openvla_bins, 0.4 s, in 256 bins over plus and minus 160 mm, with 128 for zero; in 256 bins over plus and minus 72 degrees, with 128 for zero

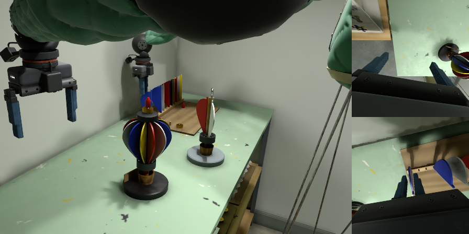R -144 -117 1399, 0 95 33, 38 -30 87, 17. L -269 12 646, -5 93 35, 61 -25 75, 110. Base. Camera 547, 6 -93 -35

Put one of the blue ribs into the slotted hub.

127 143 133 128 128 128 40 128 128 128 128 128 128 255 128 128 128
